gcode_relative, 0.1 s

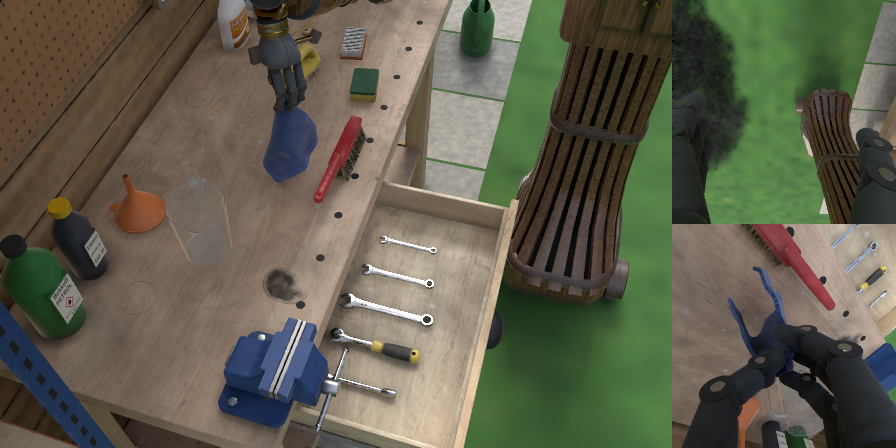R 528 -661 388, 21 14 -97, 60 76 24, 2, tips 0 -7 145, 23 1 145, 0 14 148, -23 1 145. L 436 370 454, 0 0 -100, 0 -100 0, 126, tips 0 76 145, 23 -74 147, 0 -74 147, -23 -74 147. Camera 1517 -176 1350, -58 -23 -78, -32 95 -5

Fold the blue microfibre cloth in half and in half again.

T1 G91 G1 X0.0 Y0.0 Z0.0 A-0.6 B-0.3 C2.4 S0.0
